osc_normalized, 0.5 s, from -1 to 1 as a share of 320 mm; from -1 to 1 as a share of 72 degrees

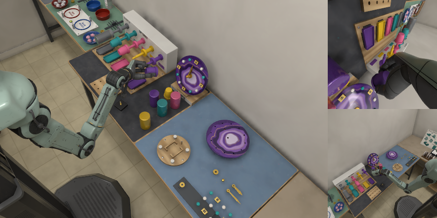R 690 169 170, 88 -34 -33, 25 93 -28, 36, tips 20 28 148, 31 83 150, 7 84 149, -13 52 67. Base. Camera 131 -614 1210, 36 44 -82, 78 -63 1

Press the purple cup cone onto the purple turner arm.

[-0.194, 0.264, -0.126, -0.079, -0.202, 0.236, 0.63, 0.000, 0.000, 0.000, 0.000, 0.000, 0.000, 0.000, 0.000, 0.000, 0.000, 0.000, 0.000, 0.000, 0.000, 0.000]
